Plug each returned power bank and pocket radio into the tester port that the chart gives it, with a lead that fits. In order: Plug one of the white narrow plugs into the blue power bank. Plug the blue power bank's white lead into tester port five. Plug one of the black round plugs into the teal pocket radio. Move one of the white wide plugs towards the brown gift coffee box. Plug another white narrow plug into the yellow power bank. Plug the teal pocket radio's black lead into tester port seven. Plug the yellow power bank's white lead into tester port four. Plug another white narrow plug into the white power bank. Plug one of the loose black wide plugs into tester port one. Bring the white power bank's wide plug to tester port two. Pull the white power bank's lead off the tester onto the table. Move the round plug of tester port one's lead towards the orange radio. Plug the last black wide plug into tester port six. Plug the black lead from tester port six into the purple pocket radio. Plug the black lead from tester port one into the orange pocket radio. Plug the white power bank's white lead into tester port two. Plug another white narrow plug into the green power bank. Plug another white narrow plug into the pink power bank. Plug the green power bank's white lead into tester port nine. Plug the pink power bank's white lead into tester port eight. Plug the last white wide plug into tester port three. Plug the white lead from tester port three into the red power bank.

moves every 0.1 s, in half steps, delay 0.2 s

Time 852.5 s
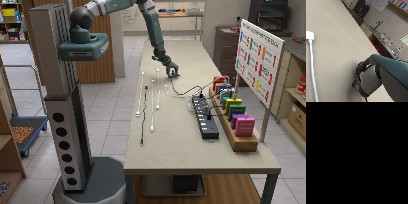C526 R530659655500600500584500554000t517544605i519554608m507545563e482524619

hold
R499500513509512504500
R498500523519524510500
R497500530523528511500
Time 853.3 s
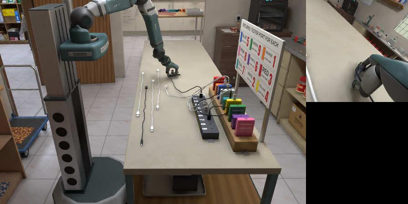C526 R530659662494598518594499535000t517544605i519554608m507545563e481526621

R500502525524522504500t501503499
R502502524524522504500
R501502522522518505500
R500500515513512503500
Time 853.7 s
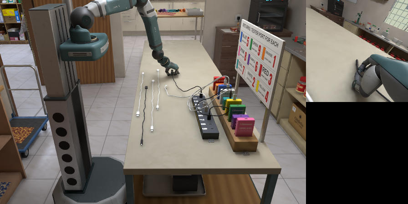C526 R530659668494593536598499518000t517544606i519554608m507545563e480529623

hold
Ri500497498m500500501
hold
hold
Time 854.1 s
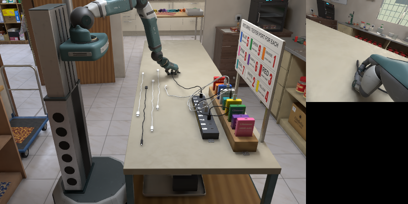C526 R530659671495590543599500511000t517544606i519554608m507545563e480530624

Ri501496498
R499500504500500500500
R499500511500498500500m500500499
R496500516
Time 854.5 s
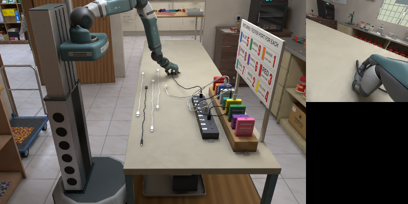C526 R530659671495590543599500511000t517544606i519554608m507545563e480530624

R496500517500496500500
R496500517
R496500517500496500500
R496500517
